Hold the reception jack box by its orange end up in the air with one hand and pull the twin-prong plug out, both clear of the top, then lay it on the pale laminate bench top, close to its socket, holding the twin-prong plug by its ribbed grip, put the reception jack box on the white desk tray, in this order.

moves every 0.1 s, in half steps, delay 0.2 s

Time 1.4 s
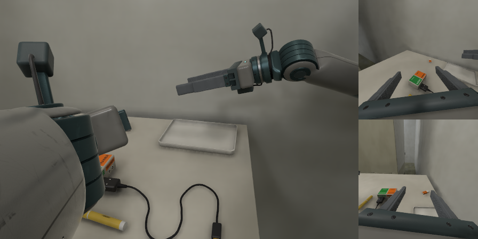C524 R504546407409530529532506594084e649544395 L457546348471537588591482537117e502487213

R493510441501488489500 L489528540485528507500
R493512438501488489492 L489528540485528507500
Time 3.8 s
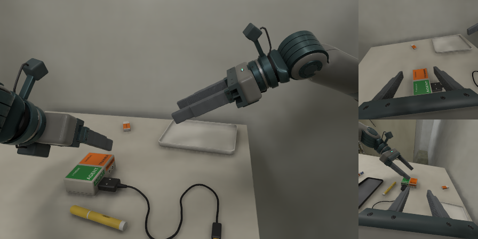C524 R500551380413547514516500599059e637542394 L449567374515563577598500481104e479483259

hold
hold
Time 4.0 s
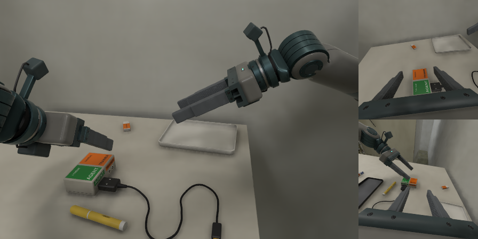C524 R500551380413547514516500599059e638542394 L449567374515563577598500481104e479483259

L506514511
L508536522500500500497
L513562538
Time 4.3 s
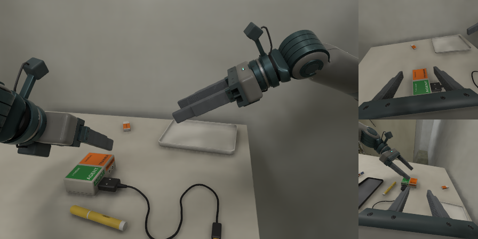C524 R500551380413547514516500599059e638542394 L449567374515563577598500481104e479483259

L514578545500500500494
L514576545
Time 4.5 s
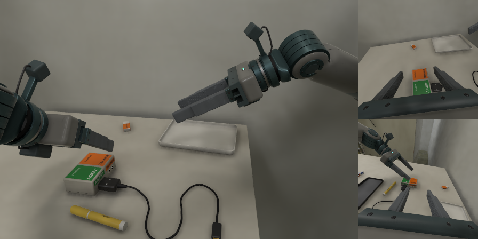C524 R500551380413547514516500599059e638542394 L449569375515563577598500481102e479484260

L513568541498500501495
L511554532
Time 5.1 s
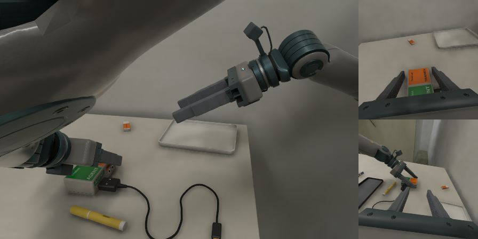C524 R500551380413547514516500599059e638542394 L452585385515563576598500480091e483497274

hold
hold
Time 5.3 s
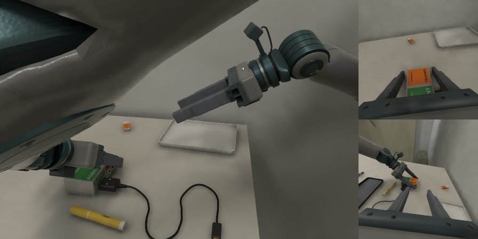C524 R500551380413547514516500599059e638542394 L452586386515563576598500481091e484498276

L503496500500500500460
L503496500500500500460
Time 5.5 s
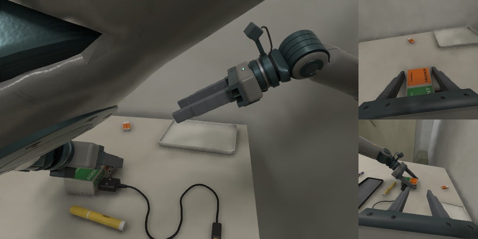C524 R500551380413547514516500599059e638542394 L452587386515563576598500481091e484498276

L503496500500500500460
L503498500501498502490
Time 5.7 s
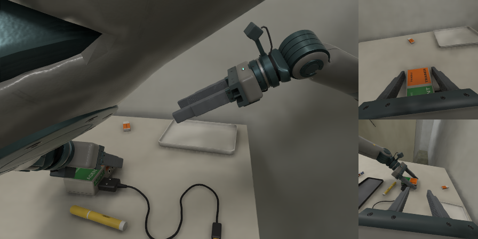C524 R500551380413547514516500599059e638542394 L452587386515563576598500481074e484498276

L503496500501500502490
L503498500500500500490
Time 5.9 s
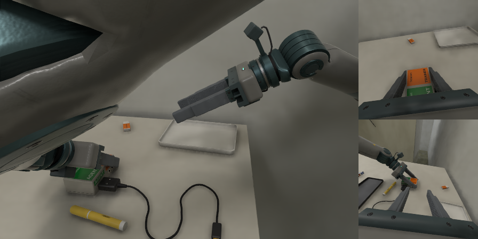C524 R500551380413547514516500599059e638542394 L452587386515563576598500481069e484498276

hold
hold
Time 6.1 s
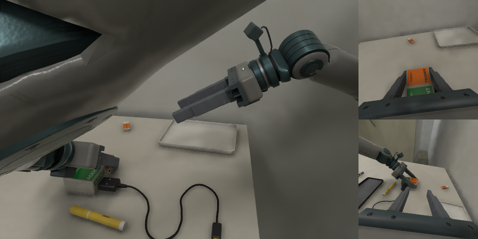C524 R500551380413547514516500599059e638542394 L452587386515563576598500481070e484498276

hold
hold
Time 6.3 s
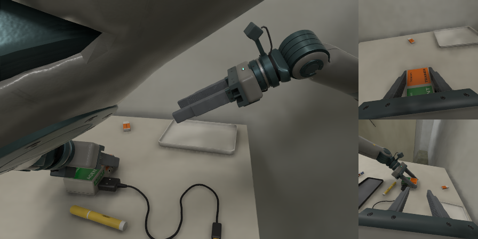C524 R500551380413547514516500599059e638542394 L452587386515563576598500481070e484498276

hold
R493500501 L503478500
R481504502500500500497 L504458502
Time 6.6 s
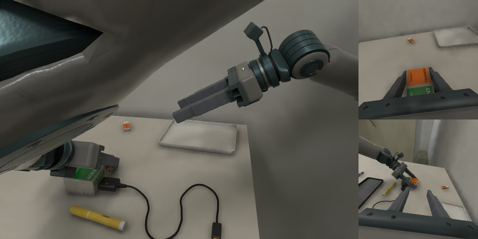C524 R500551380413547514516500599059e638542394 L452587386515563576598500481070e484498276

R465508505 L507428512
R454510507500500500497 L513412528
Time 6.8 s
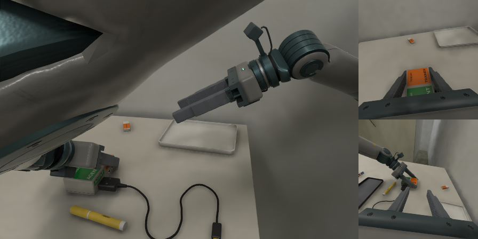C524 R500551380413547514516500599059e637542394 L452586386515563576598500481070e484498276

R445512509e453486490 L522406552500498500500
R442514511 L530416574
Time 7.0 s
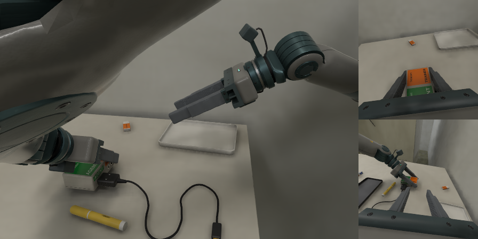C524 R497552380413547514516500599056e635541394 L452582386515563576598500481070e483495274

R444516510 L534432586500496500500
R451514509500500500497 L535446587
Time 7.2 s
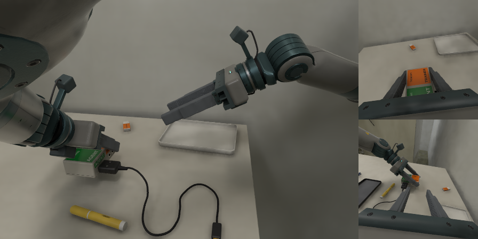C524 R493553381413547514516500599055e632540394 L453575390515563576598500481070e480490273

R461510506 L531460573
R473506504 L524470555500498500500
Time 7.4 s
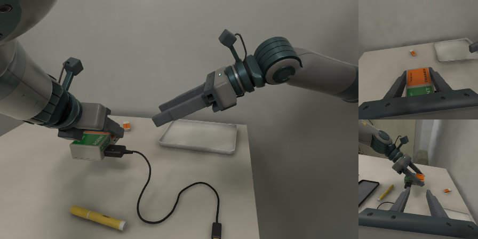C524 R488555382413547514516500599055e628539393 L455569396514563577598500482070e478486277

R484502503 L515480531
hold
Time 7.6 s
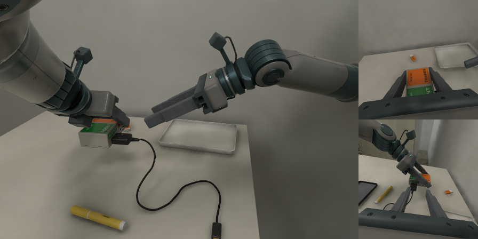C524 R484556383413547514516500599052e625538392 L458566403513563577599500483070e478484281

hold
L503494500
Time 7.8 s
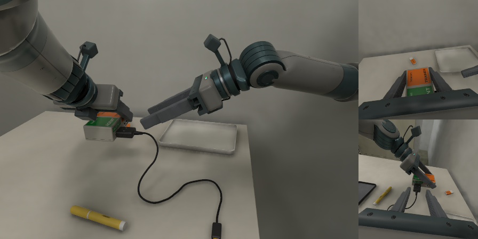C524 R482556383413547514516500599052e623537392 L459564407513563577599500484070e477482284

hold
hold
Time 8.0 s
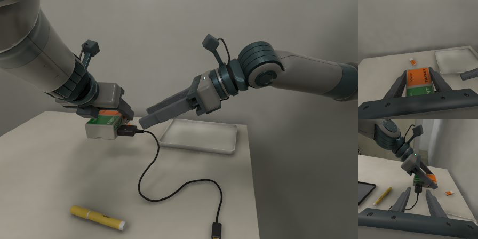C524 R482556383413547514516500599052e623537392 L459564407513563577599500484070e477482284

R484510503500500500497
R464520506
R448530509
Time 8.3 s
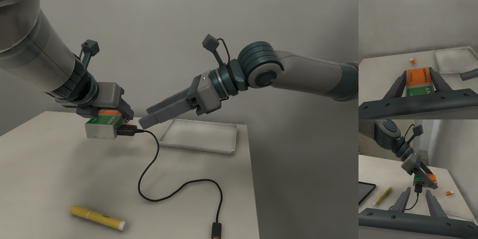C524 R481557383413547514516500599049e622537392 L459564407513563577599500484070e477482284

R445532509500500500496
R449528508
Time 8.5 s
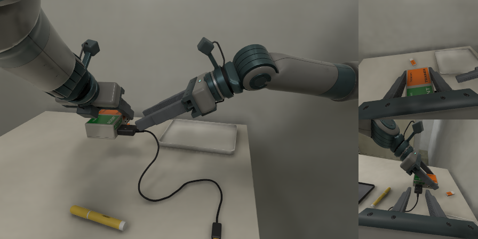C524 R478558384413547514516500599049e621536392 L460564407513563577599500484070e477482284

R461522506
R477512503
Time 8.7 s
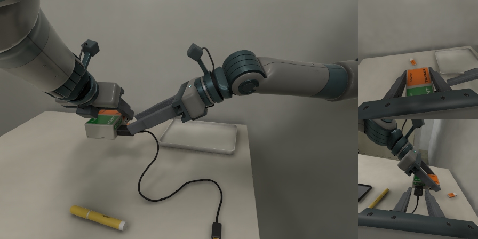C524 R472562384413547514516500599045e615534390 L459564407513563577599500484070e477482284

R490504503
hold
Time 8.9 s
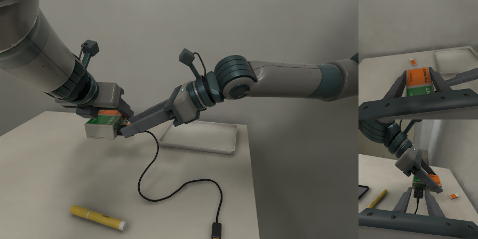C524 R470563385413547514516500599045e614533390 L459564407513563577599500484070e477482284

hold
hold
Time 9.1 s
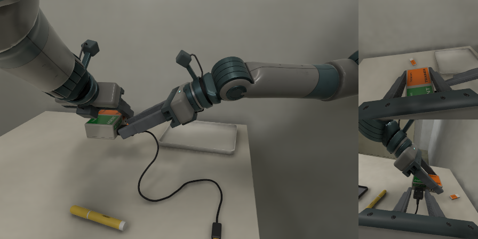C524 R469564385413547514516500599045e612532389 L459564407513563577599500484070e477482284

R504498499501500502460
R504498499501500502460
R504498499500500500464
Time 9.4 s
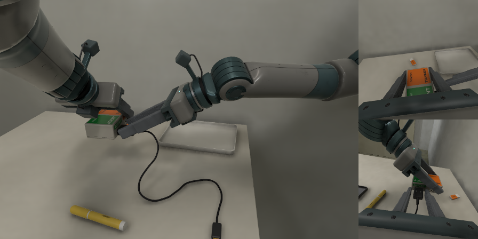C524 R469564385413547514516500599045e612532389 L459564407513563577599500484070e477482284

hold
hold
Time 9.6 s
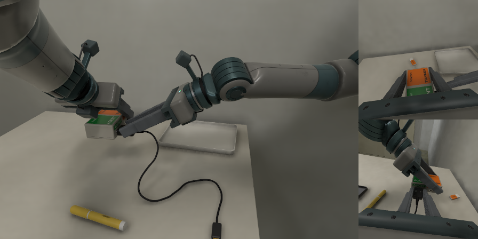C524 R469564385413547514516500599031e612533389 L459564407513563577599500484070e477482284

hold
R507496499 L500496500500502503500
